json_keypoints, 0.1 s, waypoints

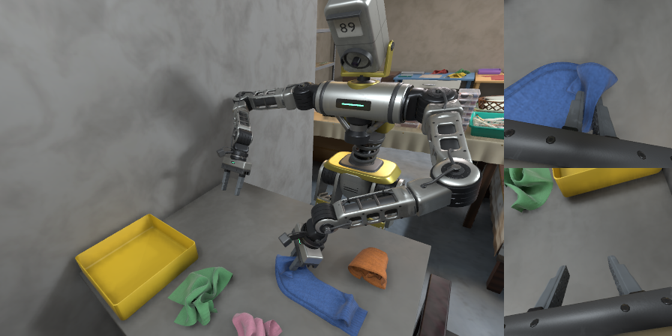R 436 -311 136, 50 4 -86, 7 -100 0, 60. L 512 29 42, 12 -38 -92, -67 -71 21, 13. Base. Camera 943 330 637, -63 -63 -45, -68 73 -8
{"right": {"points": [375.6, -315.5, 239.6, 432.8, -271.4, 135.8, 438.5, -350.9, 135.8]}, "left": {"points": [497.6, 75.2, 152.4, 500.7, 17.6, 45.9, 523.1, 41.4, 38.9]}, "base": [0.0, 0.0, 0.000]}

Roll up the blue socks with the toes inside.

{"right": {"points": [375.6, -314.4, 239.3, 433.5, -271.1, 135.6, 438.0, -350.7, 135.5]}, "left": {"points": [504.7, 86.2, 151.5, 504.9, 21.1, 49.4, 524.1, 44.2, 39.6]}}
